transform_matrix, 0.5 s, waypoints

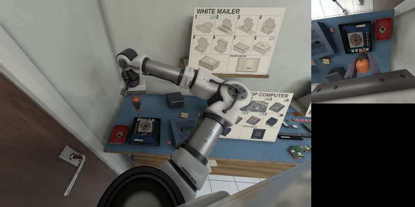R 649 -37 239, 1 -1 -100, 23 97 -1, 31. Base. Head -16 45. Camera 248 -23 620, 68 -20 -71, -28 -96 0
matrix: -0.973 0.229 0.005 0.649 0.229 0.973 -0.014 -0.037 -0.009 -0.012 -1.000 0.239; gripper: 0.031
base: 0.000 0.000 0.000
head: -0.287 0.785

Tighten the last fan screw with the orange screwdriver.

matrix: -0.974 0.228 -0.001 0.649 0.228 0.974 -0.012 -0.037 -0.001 -0.012 -1.000 0.236; gripper: 0.021
head: -0.285 0.785
